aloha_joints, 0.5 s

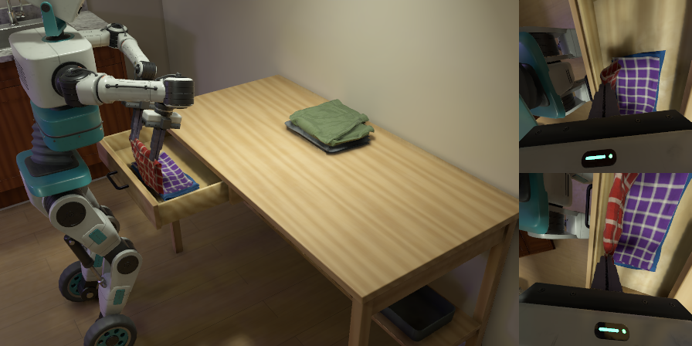R joints 93 46 -112 124 100 -78 -17, 266 -183 842, -34 -2 -94, 94 1 -34, 2. L joints 83 17 -100 109 -80 77 1, 264 4 842, -34 -5 -94, 94 1 -34, 3. Torso joints 351. Base. Camera -255 -1770 1771, 44 73 -53, 85 -53 -2
[1.455, 0.301, -1.750, 1.904, -1.395, 1.344, 0.009, 0.02, 1.625, 0.809, -1.962, 2.160, 1.744, -1.363, -0.302, 0.02, 0.351, 0.000, 0.000, 0.000]

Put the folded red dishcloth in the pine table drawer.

[1.426, 0.297, -1.773, 1.832, -1.436, 1.326, -0.057, 0.04, 1.580, 0.772, -1.972, 2.067, 1.706, -1.341, -0.350, 0.00, 0.351, 0.000, 0.000, 0.000]
